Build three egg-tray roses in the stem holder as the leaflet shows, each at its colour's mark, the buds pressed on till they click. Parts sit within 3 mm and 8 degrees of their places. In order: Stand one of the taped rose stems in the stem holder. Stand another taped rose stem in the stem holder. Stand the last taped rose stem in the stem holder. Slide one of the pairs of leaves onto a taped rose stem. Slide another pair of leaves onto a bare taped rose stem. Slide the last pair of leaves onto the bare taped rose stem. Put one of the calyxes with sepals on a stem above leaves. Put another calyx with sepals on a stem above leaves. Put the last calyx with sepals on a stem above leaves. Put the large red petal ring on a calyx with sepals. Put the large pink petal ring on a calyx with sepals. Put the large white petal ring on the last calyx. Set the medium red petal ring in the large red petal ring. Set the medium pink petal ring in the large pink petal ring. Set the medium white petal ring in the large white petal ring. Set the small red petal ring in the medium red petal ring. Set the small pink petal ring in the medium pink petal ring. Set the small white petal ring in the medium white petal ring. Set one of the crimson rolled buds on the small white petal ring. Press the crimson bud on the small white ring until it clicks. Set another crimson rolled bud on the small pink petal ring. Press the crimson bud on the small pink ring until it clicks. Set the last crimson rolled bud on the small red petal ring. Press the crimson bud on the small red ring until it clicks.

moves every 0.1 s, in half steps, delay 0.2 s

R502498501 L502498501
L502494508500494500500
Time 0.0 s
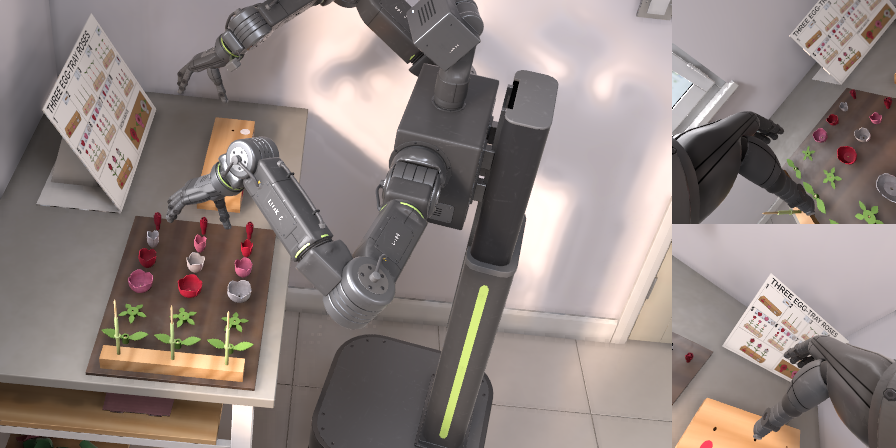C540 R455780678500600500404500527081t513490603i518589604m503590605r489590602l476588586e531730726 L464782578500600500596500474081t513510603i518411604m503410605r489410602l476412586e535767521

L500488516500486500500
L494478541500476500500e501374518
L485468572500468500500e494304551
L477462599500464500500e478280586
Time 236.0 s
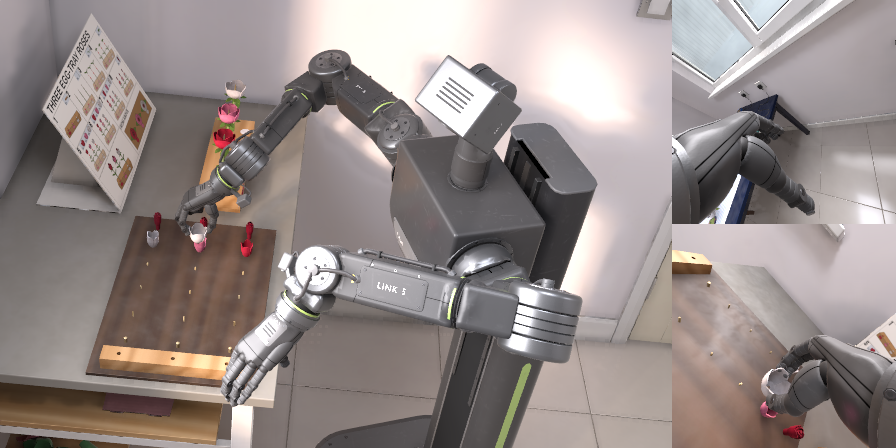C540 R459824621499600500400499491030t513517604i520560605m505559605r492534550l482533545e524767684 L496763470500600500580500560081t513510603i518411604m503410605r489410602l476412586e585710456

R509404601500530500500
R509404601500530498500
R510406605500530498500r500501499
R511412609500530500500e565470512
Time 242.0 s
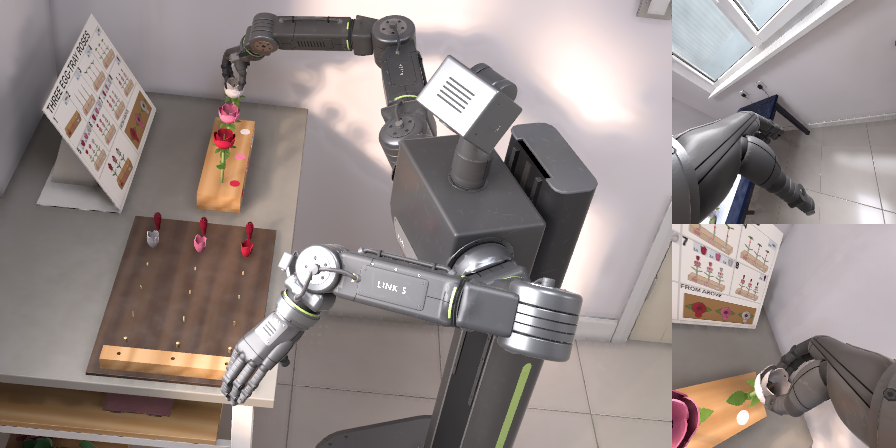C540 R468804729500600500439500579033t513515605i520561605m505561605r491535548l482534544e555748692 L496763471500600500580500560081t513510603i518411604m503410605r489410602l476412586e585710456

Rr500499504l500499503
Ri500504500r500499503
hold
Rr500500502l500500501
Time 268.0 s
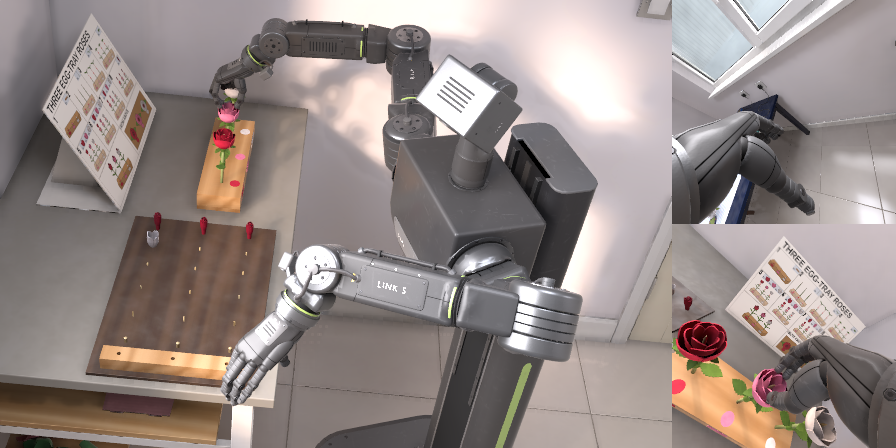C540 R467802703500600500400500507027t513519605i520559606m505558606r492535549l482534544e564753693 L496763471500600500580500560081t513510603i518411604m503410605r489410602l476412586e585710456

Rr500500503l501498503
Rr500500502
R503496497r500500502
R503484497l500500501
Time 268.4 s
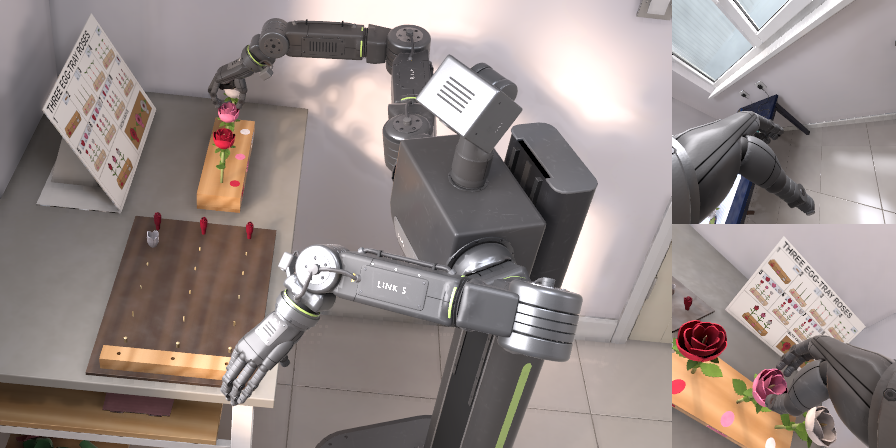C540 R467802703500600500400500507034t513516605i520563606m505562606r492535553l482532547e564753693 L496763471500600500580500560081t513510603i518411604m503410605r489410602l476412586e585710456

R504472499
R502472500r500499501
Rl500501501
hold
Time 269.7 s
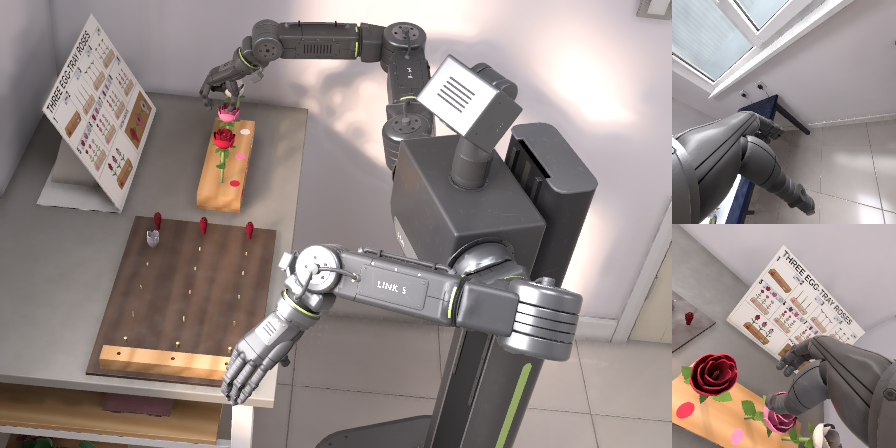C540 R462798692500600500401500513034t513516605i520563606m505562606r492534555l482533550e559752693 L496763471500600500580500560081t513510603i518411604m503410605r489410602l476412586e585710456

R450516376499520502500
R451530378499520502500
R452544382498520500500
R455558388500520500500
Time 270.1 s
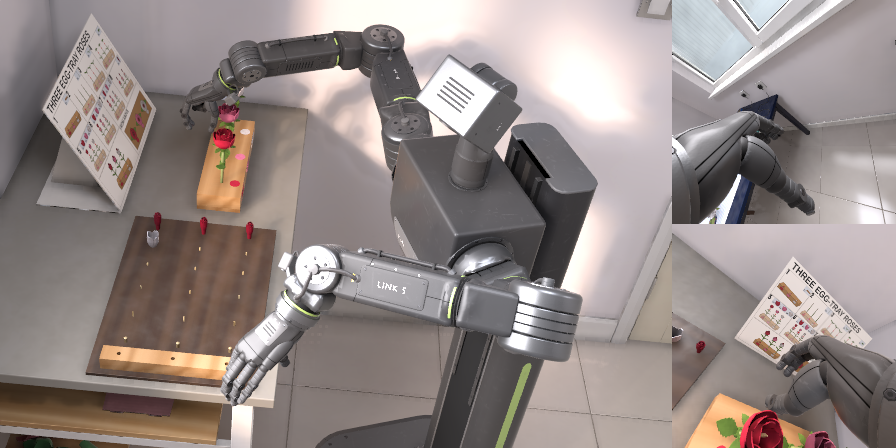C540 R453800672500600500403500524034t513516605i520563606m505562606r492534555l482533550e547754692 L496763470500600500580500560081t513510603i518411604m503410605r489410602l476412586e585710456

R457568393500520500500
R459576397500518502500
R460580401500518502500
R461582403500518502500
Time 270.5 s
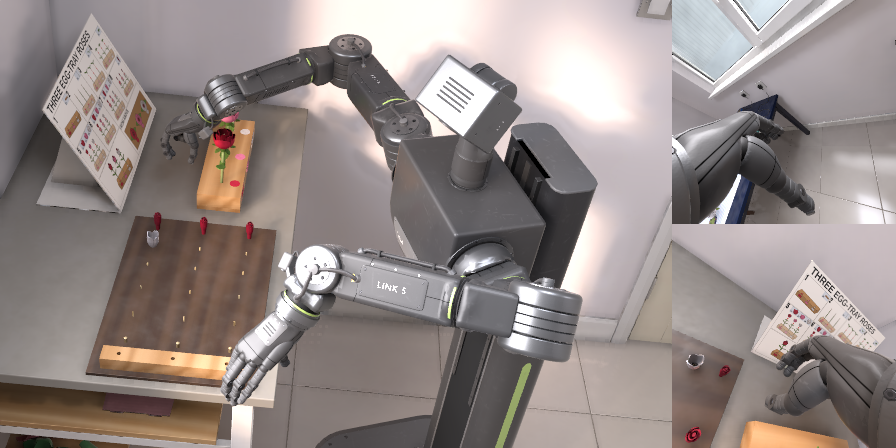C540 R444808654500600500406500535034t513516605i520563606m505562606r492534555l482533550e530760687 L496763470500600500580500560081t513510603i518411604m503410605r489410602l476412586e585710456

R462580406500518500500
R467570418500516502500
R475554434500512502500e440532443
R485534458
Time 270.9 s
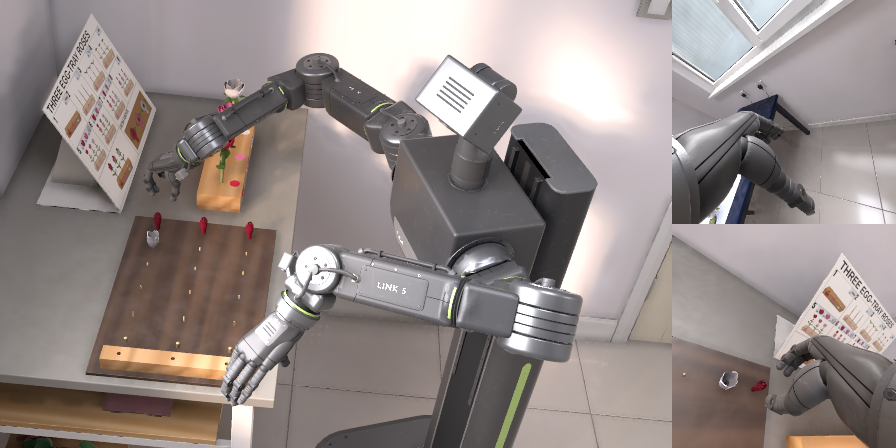C540 R437822638500600500411500545034t513516605i520563606m505562606r492534555l482533550e515768678 L496763470500600500580500560081t513510603i518411604m503410605r489410602l476412586e585710456

R495514481
hold
hold
hold
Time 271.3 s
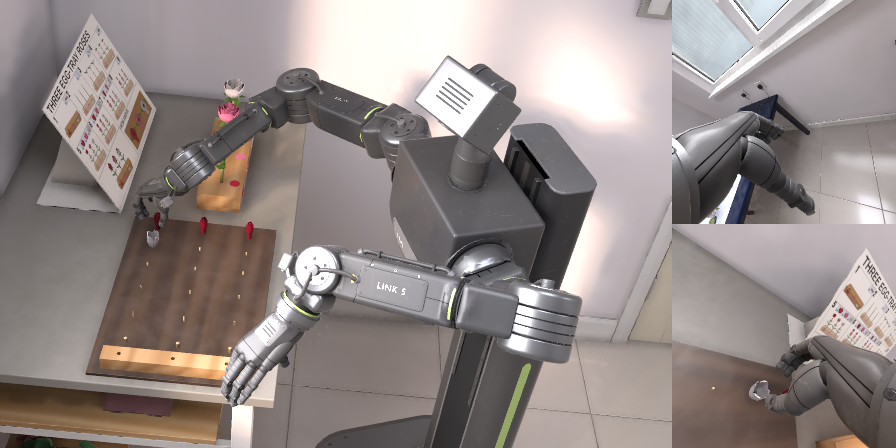C540 R433829629500600500413500550034t513516605i520563606m505562606r492534555l482533550e508772671 L496763470500600500580500560081t513510603i518411604m503410605r489410602l476412586e585710456

hold
hold
hold
R502498501
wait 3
R500518502
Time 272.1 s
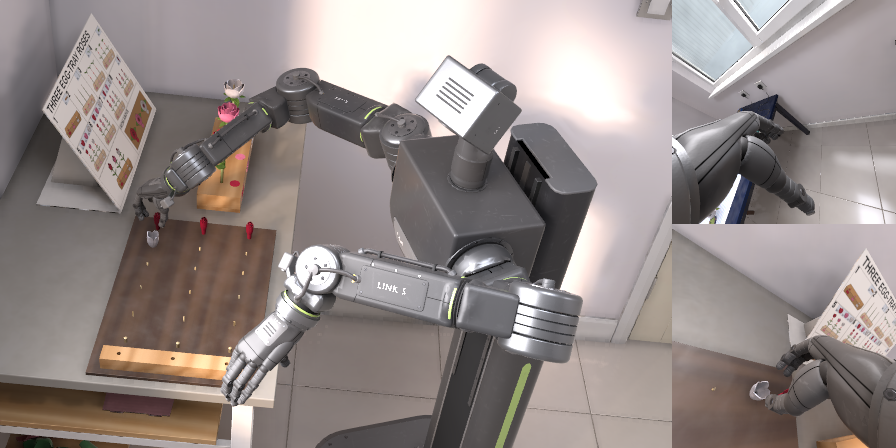C540 R433829629500600500413500549034t513516605i520563606m505562606r492534555l482533550e508772671 L496763470500600500580500560081t513510603i518411604m503410605r489410602l476412586e585710456

R500536502500502500500
R500548502
R500550502
R500542502
R502534501
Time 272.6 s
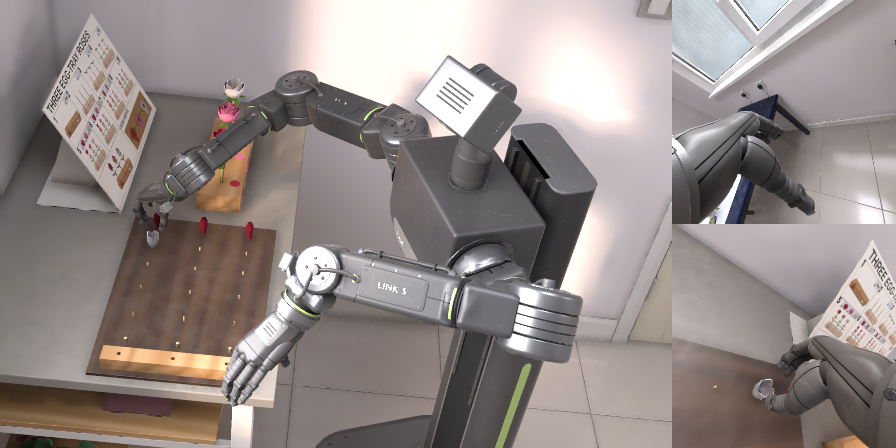C540 R433834629500600500413500550034t513516605i520563606m505562606r492534555l482533550e507773670 L496763470500600500580500560081t513510603i518411604m503410605r489410602l476412586e585710456

R502520500
R502510500
hold
hold
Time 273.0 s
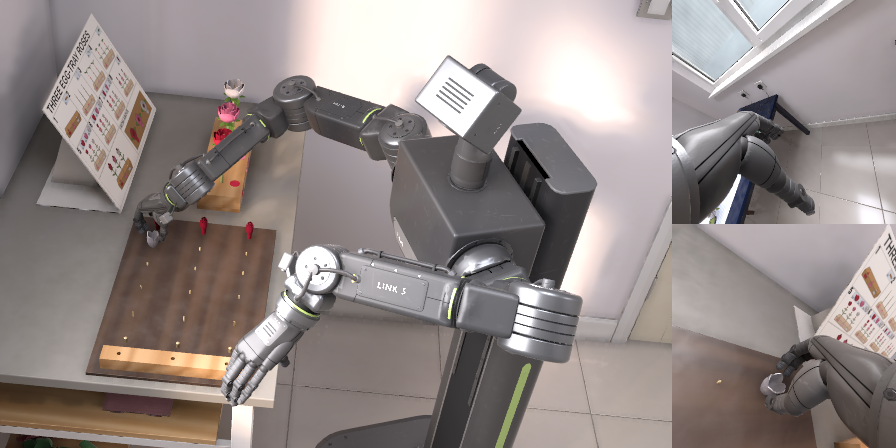C540 R433840630500600500414500550034t513516605i520563606m505562606r492534555l482533550e507776669 L496763470500600500580500560081t513510603i518411604m503410605r489410602l476412586e585710456

hold
Rt500504500i499496500m500496500
R502498500t500506500i499493500m500494500
Rt500506500m500494500
R503498497t500506500i500494500m500494500
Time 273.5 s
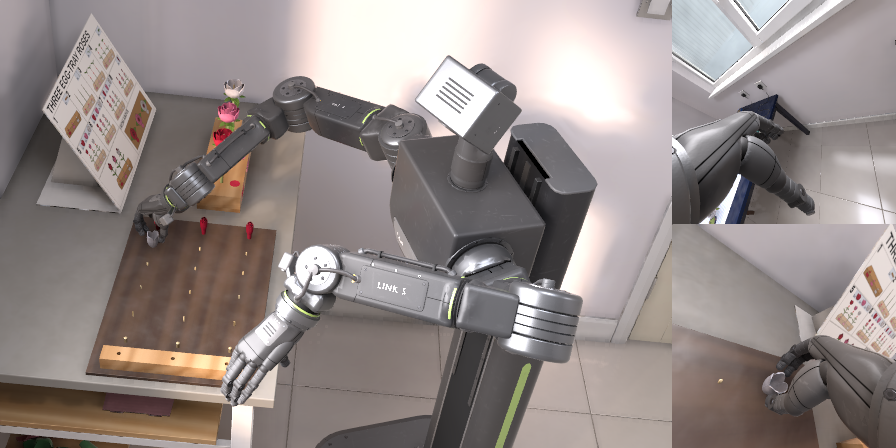C540 R433841629500600500414500550032t513517605i520562606m505562606r492534555l482533550e507776669 L496763470500600500580500560081t513510603i518411604m503410605r489410602l476412586e585710456

Rt500505500i500494500m500494500
Rt500500499i500498499m500494499
Rt500504499i500497499m500498499
Rt501510498i500496499m500498499r500500499l500500499
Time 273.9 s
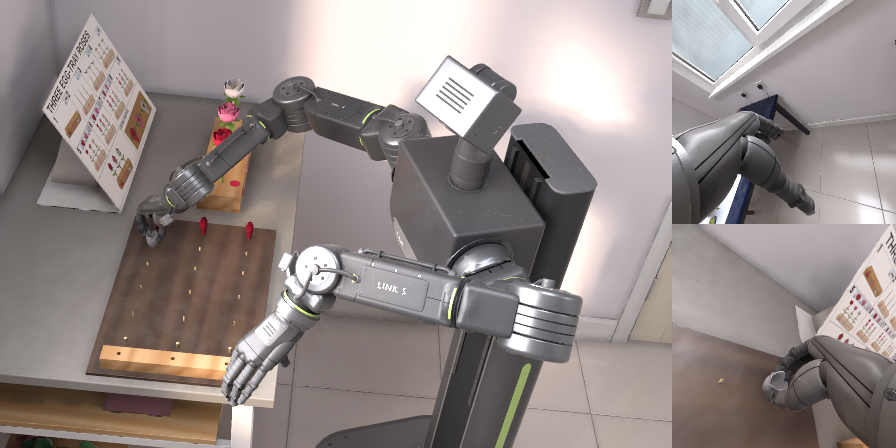C540 R433841629500600500414500550020t513522605i520555606m505554606r492534555l482533550e507776669 L496763470500600500580500560081t513510603i518411604m503410605r489410602l476412586e585710456

R502496500t501512498i500495499m500498499r500500497l500500498
R502482501t501510498l501500498
R502464501i499494498m500496498l501500498
R503446505500496500500r500500498l501500498
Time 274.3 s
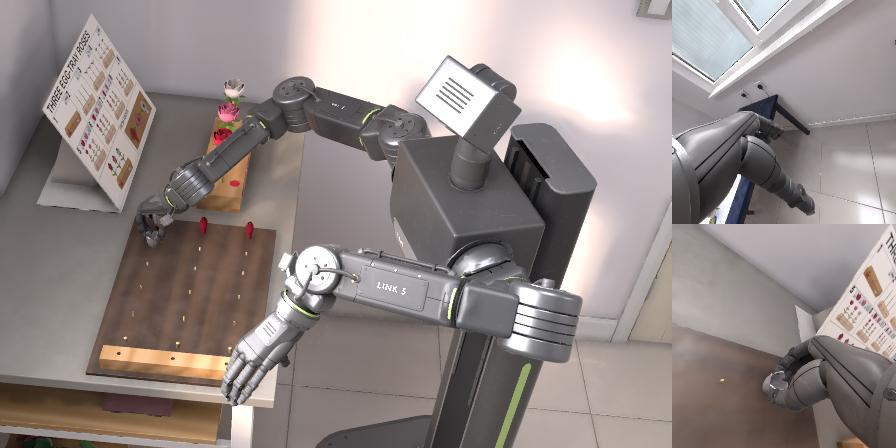C540 R433841629500600500414500550018t513523605i520555606m505553606r492534554l482533549e507776669 L496763470500600500580500560081t513510603i518411604m503410605r489410602l476412586e585710456

R505432513500494500500r500500498
R513416536500490500500
R521404559500488500500r500500498l500500498
R528396578500486500500
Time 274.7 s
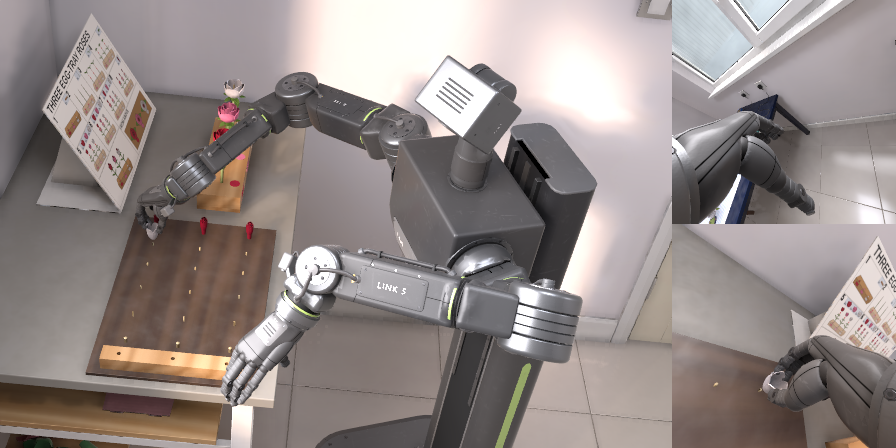C540 R433834630500600500413500549018t513523605i520554605m505553605r492534551l483533546e508774671 L496763470500600500580500560081t513510603i518411604m503410605r489410602l476412586e585710456

R530392585500486500500
R530392587500486500500
R530392587500486498500
R531394591500484498500m500497499r500501499l500501500
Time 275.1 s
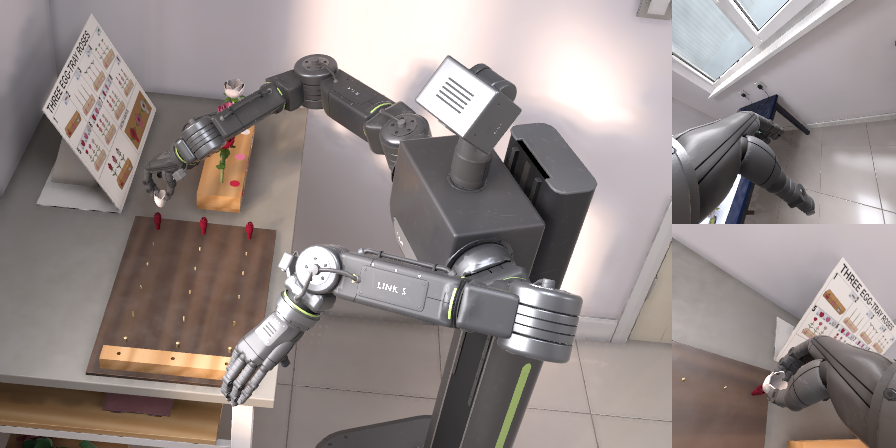C540 R437818641499600500409499543018t513523605i520554605m505553605r492533550l482533545e517766680 L496763470500600500580500560081t513510603i518411604m503410605r489410602l476412586e585710456

R534398593500484498500
R536408602500484500500
R540422610500484500500
R542442619500484500500r499501499l500501499
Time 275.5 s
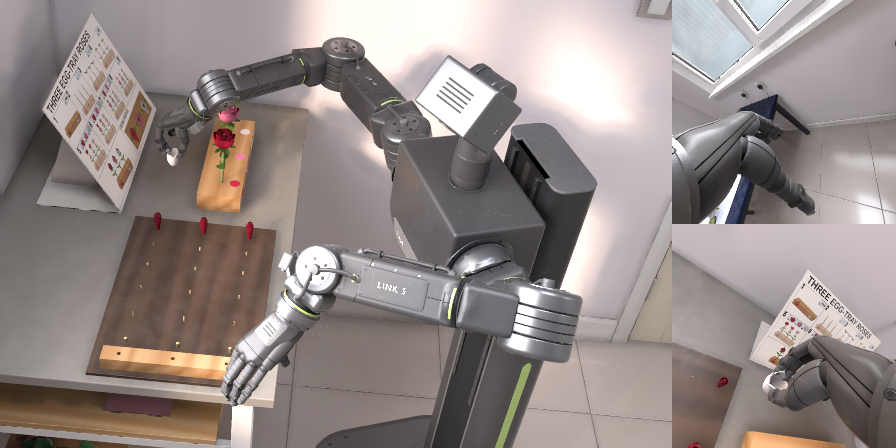C540 R442800655500600500406500535018t513523605i520554605m505553605r492534549l482534544e530759687 L496763470500600500580500560081t513510603i518411604m503410605r489410602l476412586e585710456

R544460625500484500500e575486520
R545476631500486500500e570492515
R546488633500486500500e567498512
R546496635500486500500
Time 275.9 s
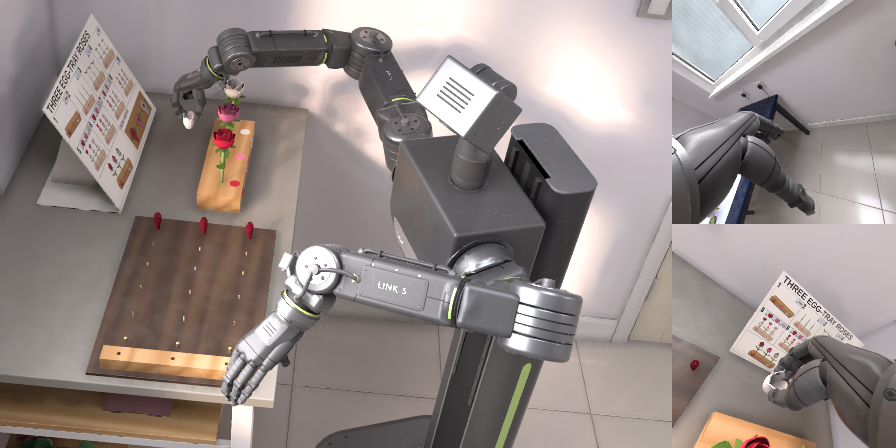C540 R449790674500600500403500526018t513523605i520554605m505553605r491535548l482535544e543755691 L496763470500600500580500560081t513510603i518411604m503410605r489410602l476412586e585710456

R546498635502486501500
R546498635502486501500
R548498634502486501500
R548498632502484500500
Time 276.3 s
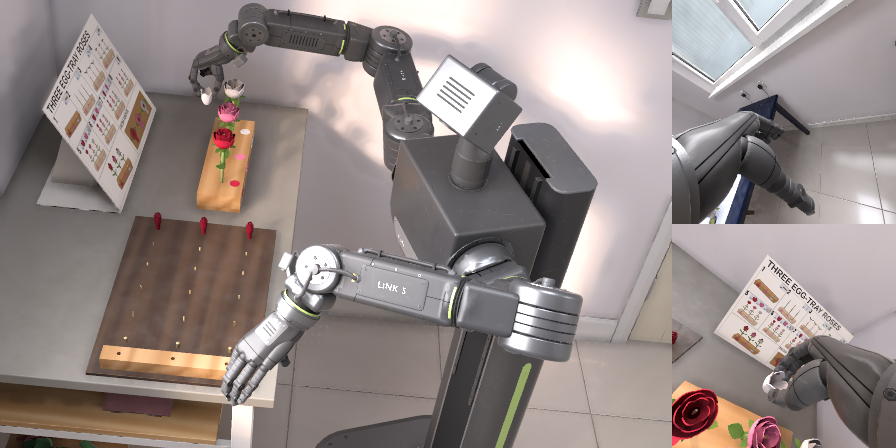C540 R456788696500600499402500517018t513523605i520554605m505553605r491535548l482535544e553754692 L496763471500600500580500560081t513510603i518411604m503410605r489410602l476412586e585710456

R547498628502484500500
R540498610502486500500
R532498587500490500500
R522498554
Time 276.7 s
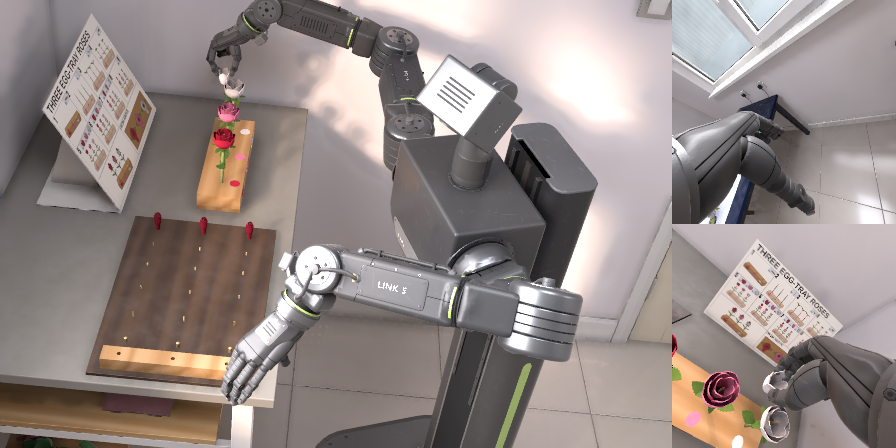C540 R464788718500600499400500509018t513523605i520554605m505553605r491535548l482535544e556755693 L496763471500600500580500560081t513510603i518411604m503410605r489410602l476412586e585710456

hold
hold
hold
hold
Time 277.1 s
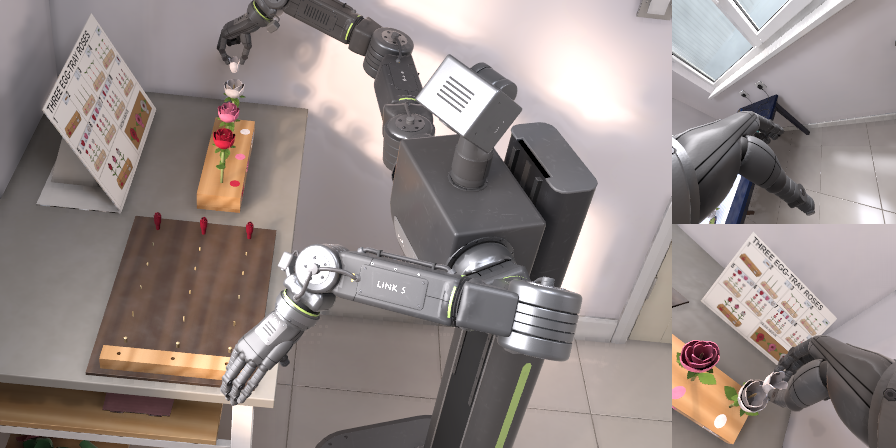C540 R468789730500600499400500504018t513523605i520554605m505553605r491535548l482535544e553756693 L496763471500600500580500560081t513510603i518411604m503410605r489410602l476412586e585710456

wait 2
R502510500502502501500
R502522500500506502500
R504530499500508500500
R503532497
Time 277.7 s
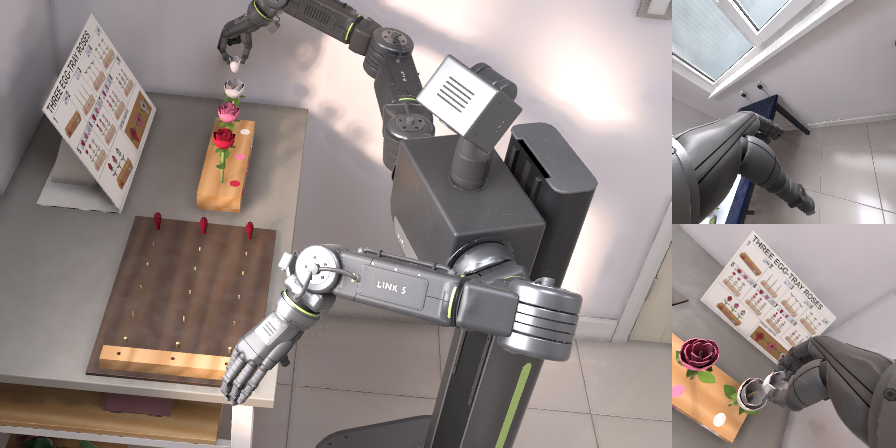C540 R468789730500600500400500505018t513523605i520554605m505553605r491535548l482535544e553756693 L496763471500600500580500560081t513510603i518411604m503410605r489410602l476412586e585710456

R503530497500504500500
R501524498
R501518498
R502514500
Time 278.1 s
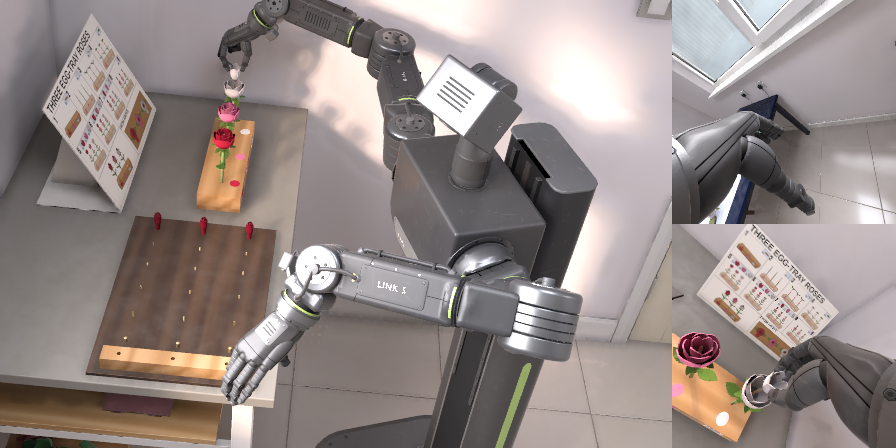C540 R468794730500600500400500508018t513523605i520554605m505553605r491535548l482535544e555756693 L496763471500600500580500560081t513510603i518411604m503410605r489410602l476412586e585710456

R502514500
R502514500t502510497
R504518499
R504520499
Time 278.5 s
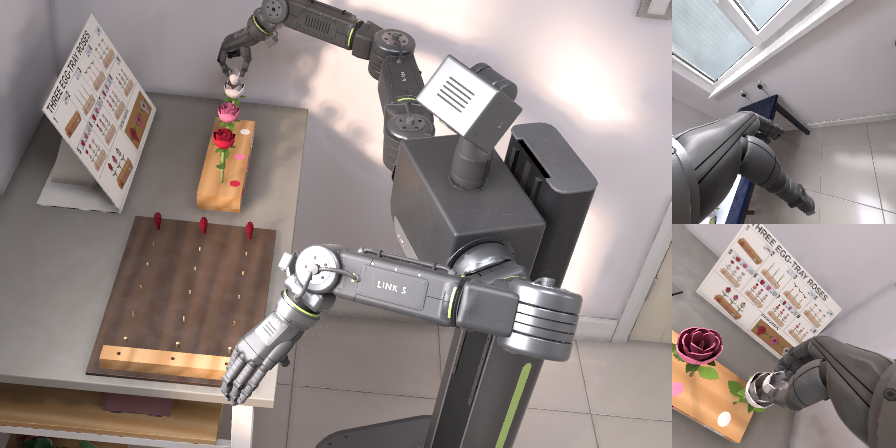C540 R468797730500600500400500508018t513523605i520554605m505553605r491535548l482535544e555756693 L496763471500600500580500560081t513510603i518411604m503410605r489410602l476412586e585710456

R504520499
R504516499
hold
hold
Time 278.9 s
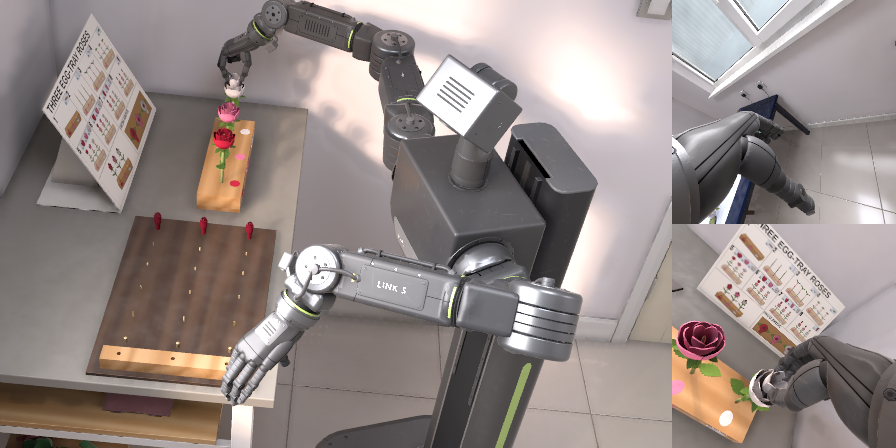C540 R468801730500600500400500508018t514524605i520555605m505553605r491535548l482535544e555757693 L496763471500600500580500560081t513510603i518411604m503410605r489410602l476412586e585710456

hold
hold
hold
hold
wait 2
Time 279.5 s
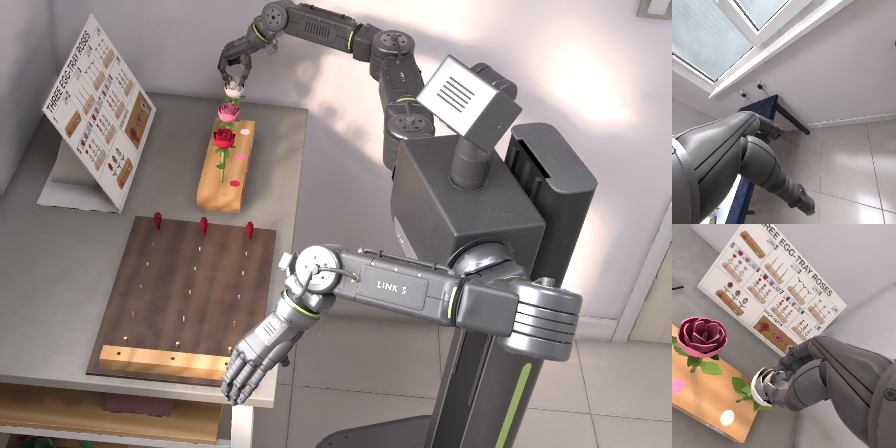C540 R468802730500600500400500508018t514524605i520555605m505553605r491535548l482535544e555757693 L496763471500600500580500560081t513510603i518411604m503410605r489410602l476412586e585710456

Rt500505499i499497500m500499500
Rt500499500i500499500m500499500
Ri500501500m500501500
Rt500499500i500502500m500502500
Rt500499500i500503500m500503500
Rt500497500i500503500m500503500
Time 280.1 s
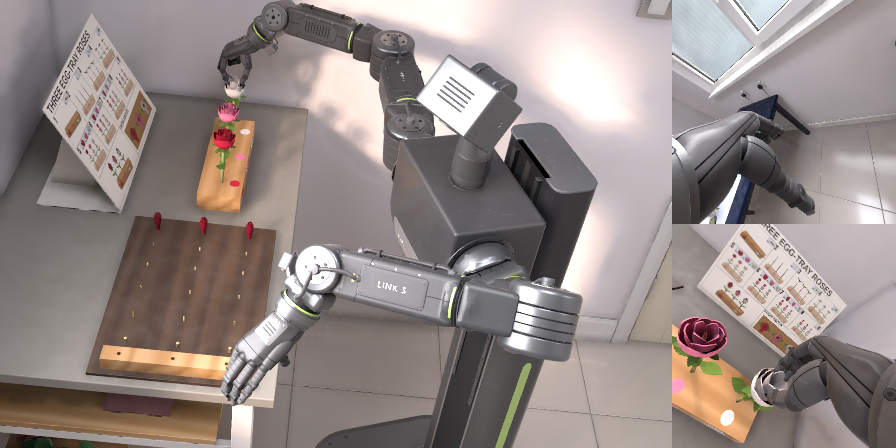C540 R468802730500600500400500508020t514522605i520555606m506553606r491535548l482535544e555757693 L496763471500600500580500560081t513510603i518411604m503410605r489410602l476412586e585710456

Rt500494500i500506500m500507500r500499502l500500501
Rr500499504l500500503
Rt499497500r500499503l500498504
Rl500499502
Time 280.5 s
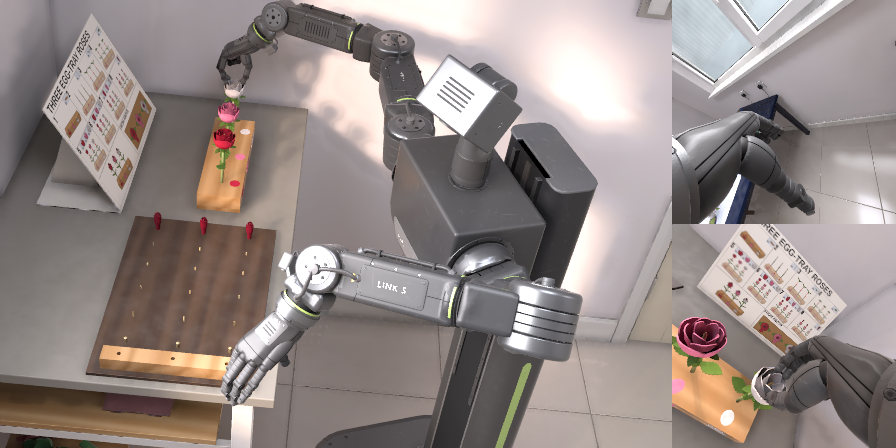C540 R468802730500600500400500508027t513519605i520560606m506558606r491535548l482535544e555757693 L496763471500600500580500560081t513510603i518411604m503410605r489410602l476412586e585710456

Rr500500502l501498503
hold
R503490497
R503476497r500500502l500500501
R503470497
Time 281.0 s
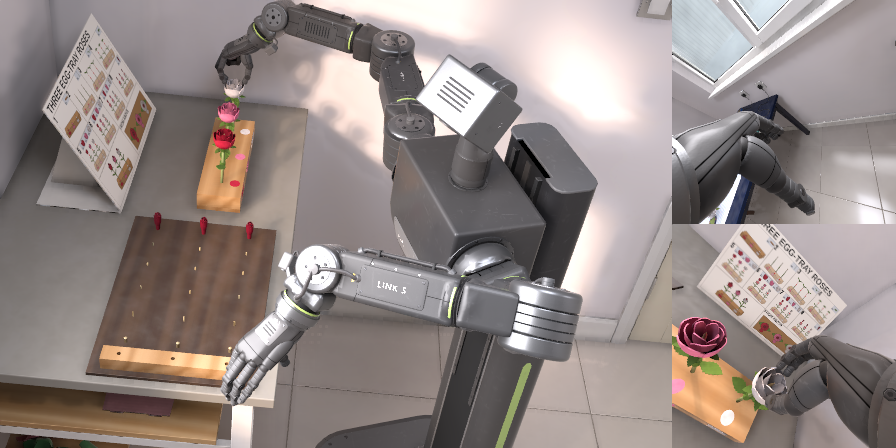C540 R468802730500600500400500508034t513516605i520563606m506562606r491534553l482532549e555757693 L496763471500600500580500560081t513510603i518411604m503410605r489410602l476412586e585710456

R502476500r500500502
Rl500500501
hold
hold
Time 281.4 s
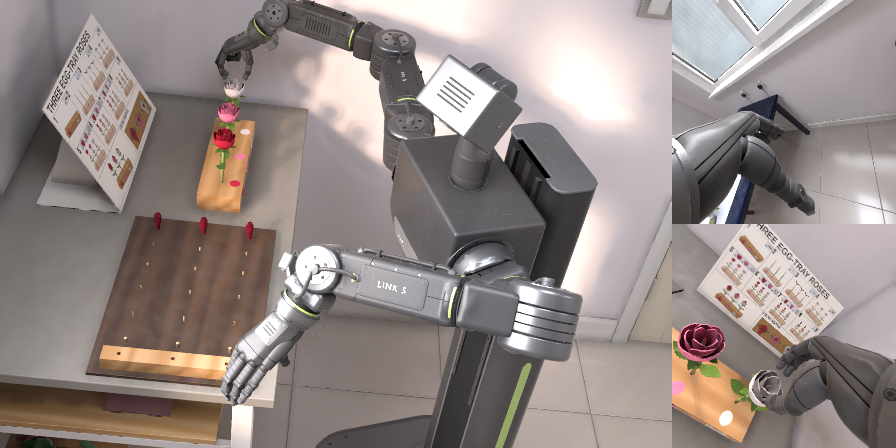C540 R468799730500600500400500509034t513516605i520563606m506562606r491534555l482532550e556756693 L496763471500600500580500560081t513510603i518411604m503410605r489410602l476412586e585710456

hold
R509496471500494500500
R514496443500488500500e537502501
R522498408500478500500e554500501
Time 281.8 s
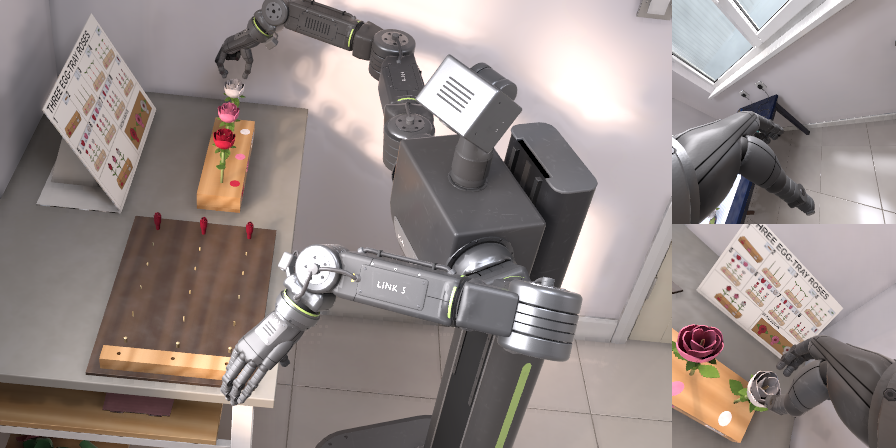C540 R468798730500600500400500508034t513516605i520563606m506562606r491534555l482532550e555756693 L496763471500600500580500560081t513510603i518411604m503410605r489410602l476412586e585710456

R524498384500472500500e556504500
R527498371500468500500e555500498
R528498365498468500500
R529498363498468500500
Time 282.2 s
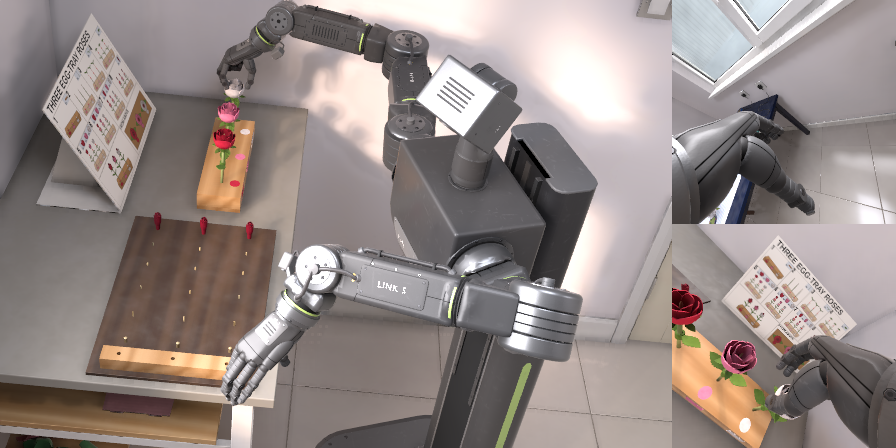C540 R471798716500600501400500497034t513516605i520563606m506562606r491534555l482532550e562756693 L496763471500600500580500560081t513510603i518411604m503410605r489410602l476412586e585710456

R531498362498466499500
R531498362498466499500
R531500362498466499500
R529504363498466499500
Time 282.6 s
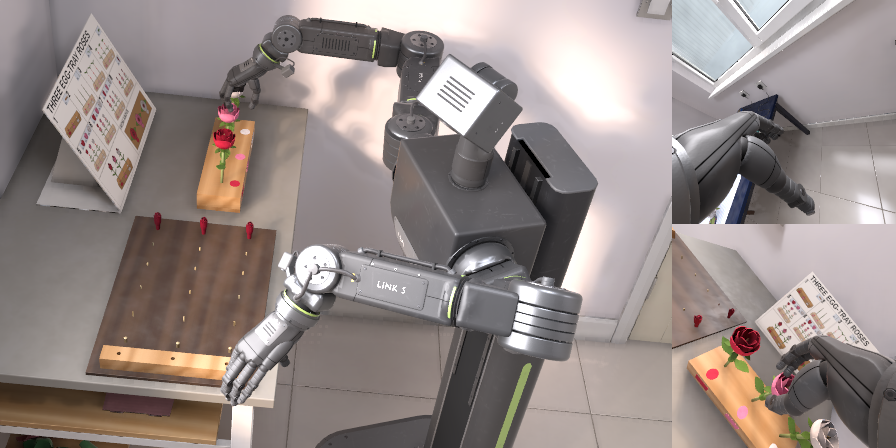C540 R475798694500600501402500479034t513516605i520563606m506562606r491534555l482532550e570756692 L496763470500600500580500560081t513510603i518411604m503410605r489410602l476412586e585710456

R530512365498466500500e506502499
R529528369498464500500e498506500
R528546375498464500500e490512502
R525568386498464499500e476508504
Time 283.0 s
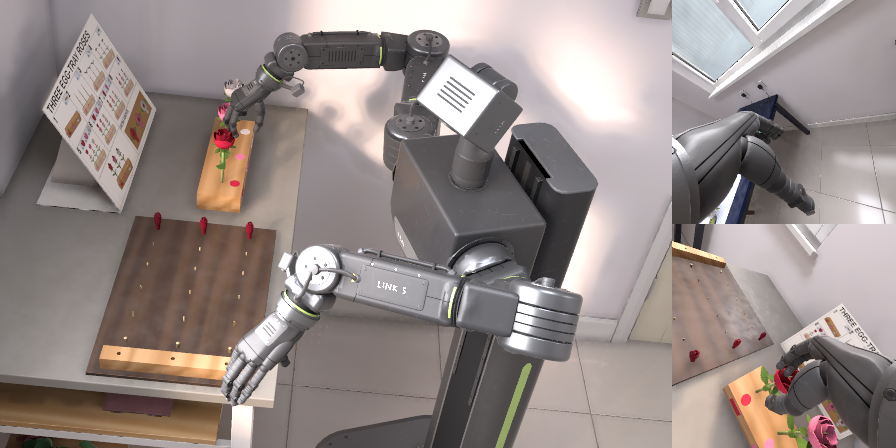C540 R479799671500600501408500461034t513516605i520563606m506562606r491534555l482532550e573754692 L496763470500600500580500560081t513510603i518411604m503410605r489410602l476412586e585710456

R522584398498464499500
R520598408498466499500
R518600417498466500500
R518590432498472500500
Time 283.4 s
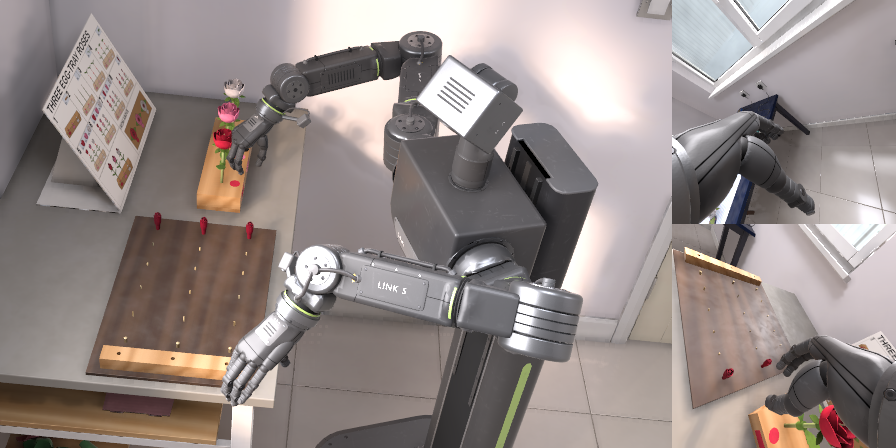C540 R482811653500600500418500443034t513516605i520563606m506562606r491534555l482532550e570756692 L496763470500600500580500560081t513510603i518411604m503410605r489410602l476412586e585710456

R515572447498478500500
R512544466500486500500
hold
hold
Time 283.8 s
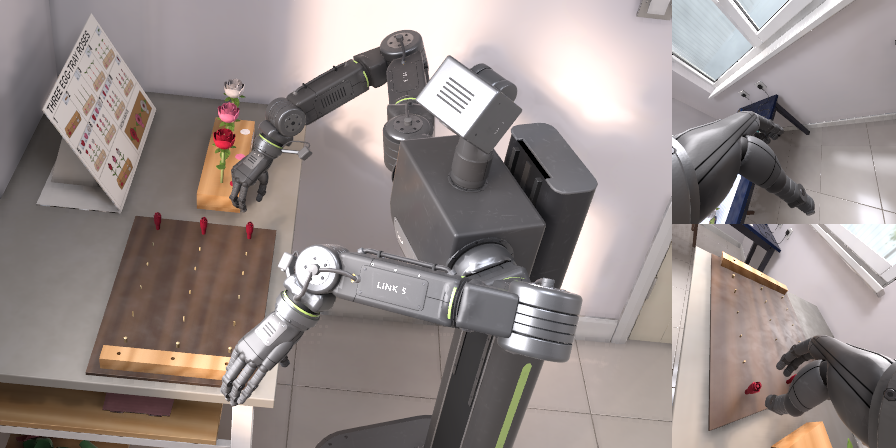C540 R484825642500600500427500431034t513516605i520563606m506562606r491534555l482532550e562756693 L496763470500600500580500560081t513510603i518411604m503410605r489410602l476412586e585710456

R502500500
hold
hold
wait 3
R500500500
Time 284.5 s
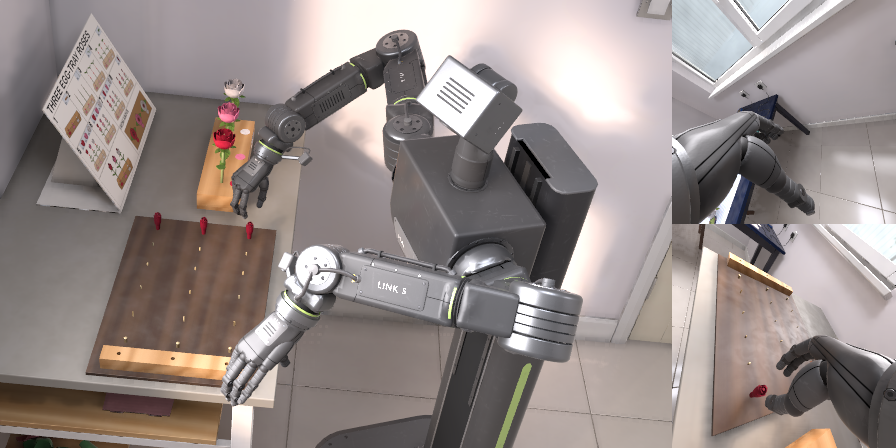C540 R485827641500600500429500430034t513516605i520563606m506562606r491534555l482532550e560756693 L496763470500600500580500560081t513510603i518411604m503410605r489410602l476412586e585710456

hold
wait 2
R502516500t500503500i499496500m500497500
R504534499t500505499i499495499m500497499l501500499
R504548499t500503500i500497500l501500500
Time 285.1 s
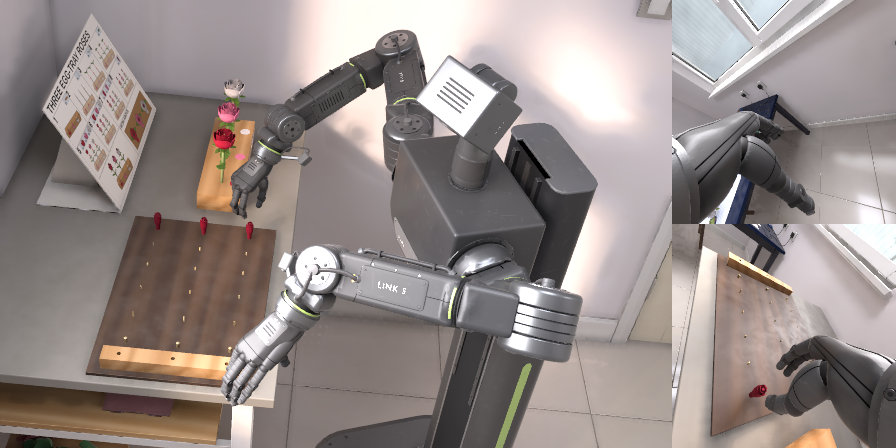C540 R485827641500600500429500430034t513516605i520563606m506562606r491534555l482532550e560757693 L496763470500600500580500560081t513510603i518411604m503410605r489410602l476412586e585710456

R502548500i500499500m500499500
R502542501
R502534500
hold
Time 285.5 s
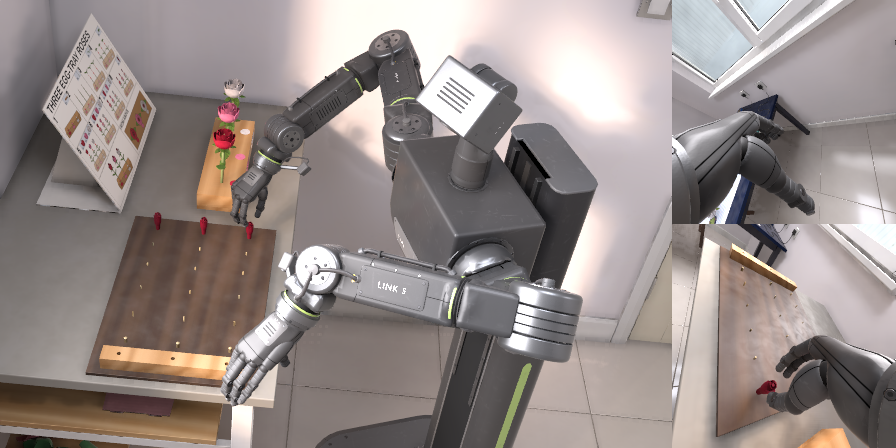C540 R485835641500600500429500430027t513519605i520559606m506559605r491534556l482532550e557757693 L496763470500600500580500560081t513510603i518411604m503410605r489410602l476412586e585710456

R502510500
hold
hold
hold
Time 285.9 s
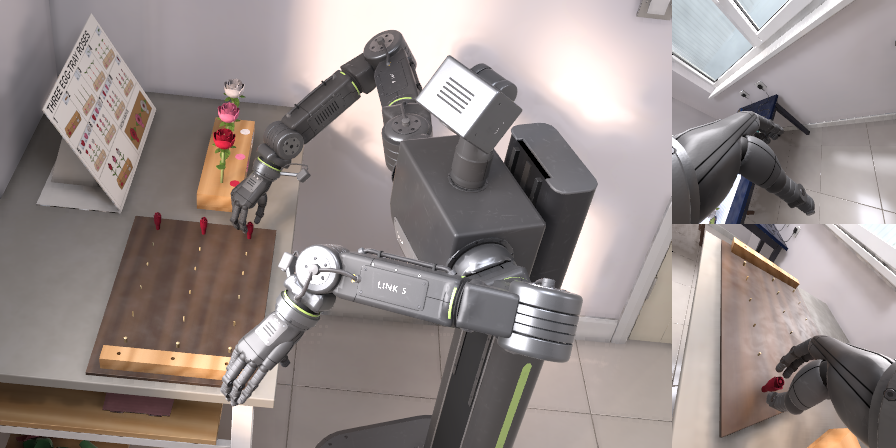C540 R485838641500600500429500430027t513519605i520559606m506559605r491534556l482532550e554757693 L496763470500600500580500560081t513510603i518411604m503410605r489410602l476412586e585710456

Rt500503500i500496500m500497500
Rt500505500i500493500m500495500
Rt500505500m500495500
Rt500505500i500493500m500494500
Rt500505500i500493500m500494500
Rt500505500i500493500m500494500
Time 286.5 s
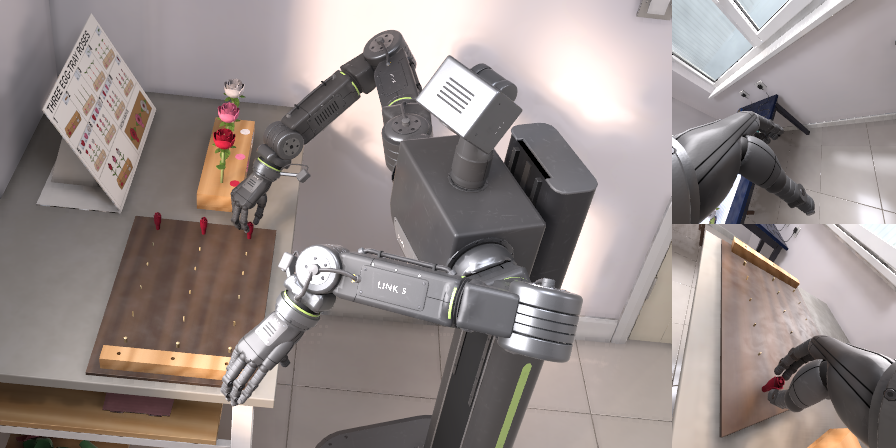C540 R485838641500600500429500430018t513523605i520553606m506555605r491534556l482532550e554757693 L496763470500600500580500560081t513510603i518411604m503410605r489410602l476412586e585710456

Rt500501500i500497500m500494500
Rt500504499i499496499m500498499
Rt501510497i499494498m499497498r500500499l500501499
Rt501516495i498492497m499495497r500500497l500500498
